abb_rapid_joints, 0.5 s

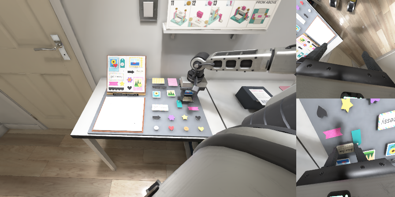R joints 102 90 -123 106 -96 70 -126, 333 -460 853, 0 0 -100, 60 80 0, 49. L joints 144 26 -112 89 -43 97 -124, 388 110 1228, 0 0 -100, 0 100 0, 110. Torso joints 413. Base. Head -35 46. Camera 106 -46 1287, 57 -40 -72, -57 -82 0
T_ROB_R: MoveAbsJ [102.5,90.2,-122.9,106.2,-96.3,70.4,-125.9], vmax, fine, tool0;
T_ROB_R: g_MoveTo 49.2;
T_ROB_L: MoveAbsJ [144.2,26.2,-112.2,88.6,-43.1,97.3,-124.2], vmax, fine, tool0;
T_ROB_L: g_MoveTo 110.0;
Set_torso [413.1];
Set_base [0.0,0.0,0.0];
Set_head [-34.9,46.1];

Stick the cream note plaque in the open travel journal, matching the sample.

T_ROB_R: MoveAbsJ [97.5,70.5,-119.7,110.4,-96.0,67.9,-102.8], vmax, fine, tool0;
T_ROB_R: g_MoveTo 44.8;
Set_base [-0.1,0.1,0.0];
